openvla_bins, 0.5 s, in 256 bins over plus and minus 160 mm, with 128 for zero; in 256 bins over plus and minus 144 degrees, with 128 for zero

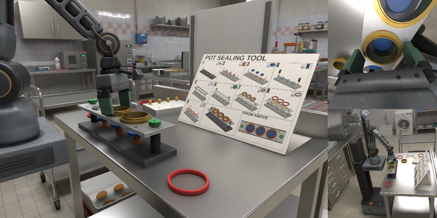R -147 -7 702, 11 97 20, -35 23 -91, 94. Base. Camera 273, -1 -97 -24

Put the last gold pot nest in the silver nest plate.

125 102 155 128 126 128 255 128 128 128
